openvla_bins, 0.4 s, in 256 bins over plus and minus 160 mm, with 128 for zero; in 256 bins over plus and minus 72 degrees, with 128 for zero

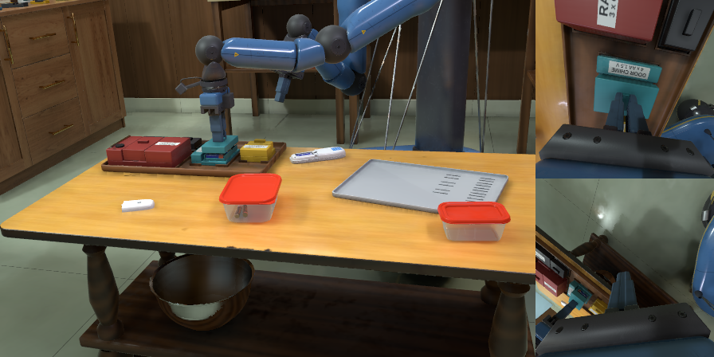R 37 -247 1786, -26 96 8, 83 18 53, 0. L -128 -112 1533, 7 93 36, 29 -36 89, 11. Base. Camera 505, -6 -93 -36

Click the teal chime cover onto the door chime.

128 128 128 128 128 128 0 129 134 130 129 128 129 0 128 128 128
